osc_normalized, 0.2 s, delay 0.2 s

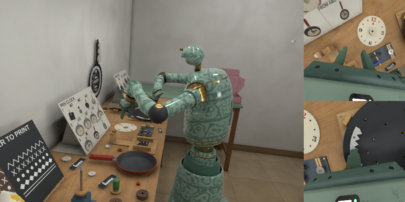R 452 -59 33, 34 3 -94, 10 -99 1, 0. L 504 253 133, 27 -20 -94, -58 -81 0, 43. Base. Camera 82 1542 631, 19 -94 -28, -97 -22 8

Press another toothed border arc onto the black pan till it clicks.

[0.002, 0.005, -0.010, 0.003, 0.008, 0.002, 0.99, 0.000, 0.000, 0.000, 0.000, 0.000, 0.000, 0.21, 0.000, 0.000, 0.000]
